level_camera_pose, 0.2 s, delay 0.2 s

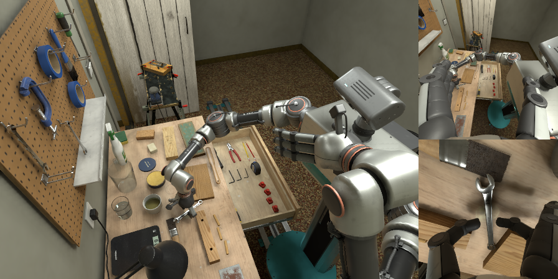R -158 1135 648, -4 100 -4, -67 0 74, 25, tips 0 -22 129, 23 100 132, 0 21 130, -23 101 131. L 213 439 445, -21 43 88, 97 -3 25, 126, tips 0 76 145, 23 -74 147, 0 -74 147, -23 -74 147. Base. Camera 1318, -3 71 71, 100 4 0
R460784412496600496433500574025t500500500i500500500m500500500r500500500 L553610361479543588597497525126t500500500i500500500m500500500r500500500 B500500500

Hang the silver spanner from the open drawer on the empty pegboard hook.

R460788412496600496433500574026i500504497r500502498
